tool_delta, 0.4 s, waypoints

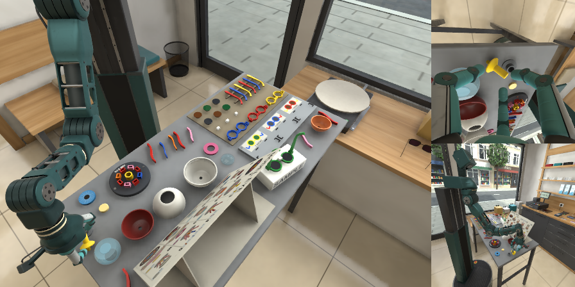R -365 689 267, -13 94 32, -36 -35 87, 47, tips 0 -46 152, 21 12 152, -22 13 152. Base. Camera 759, 1 75 66, 100 -1 0

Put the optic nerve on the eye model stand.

R500490529501501496500t500500500i499500500m500500500 B500500500
